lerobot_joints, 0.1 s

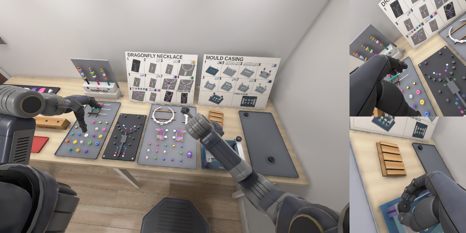R joints 18 28 -63 102 -13 -115 86, 442 -121 85, 0 1 -100, 65 -76 -1, 25, tips 13 27 125, 24 66 125, 6 67 125, -11 43 56, -22 42 51. L joints 89 53 -62 119 58 -92 9, 403 369 230, 0 0 -100, -100 0 0, 96, tips 15 12 123, 21 -106 124, 4 -106 125, -13 -107 122, -28 -104 102. Torso joints 661. Base. Camera 107 8 664, 60 5 -80, 9 -100 0
{"right_j1.pos": 18.4, "right_j2.pos": 27.8, "right_j3.pos": -63.4, "right_j4.pos": 101.8, "right_j5.pos": -13.3, "right_j6.pos": -115.0, "right_j7.pos": 85.7, "right_grip.pos": 26, "right_thumb_x.pos": 13.5, "right_thumb_y.pos": 26.6, "right_thumb_z.pos": 124.7, "right_index_x.pos": 23.7, "right_index_y.pos": 65.8, "right_index_z.pos": 125.1, "right_middle_x.pos": 6.1, "right_middle_y.pos": 66.8, "right_middle_z.pos": 125.2, "right_ring_x.pos": -10.5, "right_ring_y.pos": 43.3, "right_ring_z.pos": 55.6, "right_little_x.pos": -22.0, "right_little_y.pos": 41.6, "right_little_z.pos": 50.8, "left_j1.pos": 89.0, "left_j2.pos": 53.3, "left_j3.pos": -61.6, "left_j4.pos": 118.8, "left_j5.pos": 57.6, "left_j6.pos": -92.0, "left_j7.pos": 8.7, "left_grip.pos": 100, "left_thumb_x.pos": 15.1, "left_thumb_y.pos": 12.0, "left_thumb_z.pos": 123.1, "left_index_x.pos": 21.1, "left_index_y.pos": -105.7, "left_index_z.pos": 124.2, "left_middle_x.pos": 4.0, "left_middle_y.pos": -106.2, "left_middle_z.pos": 125.3, "left_ring_x.pos": -12.5, "left_ring_y.pos": -106.9, "left_ring_z.pos": 121.5, "left_little_x.pos": -28.1, "left_little_y.pos": -104.4, "left_little_z.pos": 102.2, "t1.pos": 660.9, "forward.pos": 0.0, "left.pos": 0.0, "turn_left.pos": 0.0}

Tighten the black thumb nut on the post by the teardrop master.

{"right_j1.pos": 18.2, "right_j2.pos": 27.9, "right_j3.pos": -63.3, "right_j4.pos": 101.6, "right_j5.pos": -13.1, "right_j6.pos": -115.1, "right_j7.pos": 85.6, "right_grip.pos": 30, "right_thumb_x.pos": 14.4, "right_thumb_y.pos": 23.6, "right_thumb_z.pos": 124.7, "right_index_x.pos": 23.6, "right_index_y.pos": 67.5, "right_index_z.pos": 125.2, "right_middle_x.pos": 6.1, "right_middle_y.pos": 68.6, "right_middle_z.pos": 125.3, "right_ring_x.pos": -10.5, "right_ring_y.pos": 42.3, "right_ring_z.pos": 56.6, "right_little_x.pos": -22.0, "right_little_y.pos": 40.6, "right_little_z.pos": 51.8, "left_j1.pos": 89.0, "left_j2.pos": 53.3, "left_j3.pos": -61.6, "left_j4.pos": 118.8, "left_j5.pos": 57.6, "left_j6.pos": -92.0, "left_j7.pos": 8.7, "left_grip.pos": 100, "left_thumb_x.pos": 15.1, "left_thumb_y.pos": 12.0, "left_thumb_z.pos": 123.1, "left_index_x.pos": 21.1, "left_index_y.pos": -105.7, "left_index_z.pos": 124.2, "left_middle_x.pos": 4.0, "left_middle_y.pos": -106.2, "left_middle_z.pos": 125.3, "left_ring_x.pos": -12.5, "left_ring_y.pos": -106.9, "left_ring_z.pos": 121.5, "left_little_x.pos": -28.1, "left_little_y.pos": -104.4, "left_little_z.pos": 102.2, "t1.pos": 660.9, "forward.pos": 0.0, "left.pos": 0.0, "turn_left.pos": 0.0}
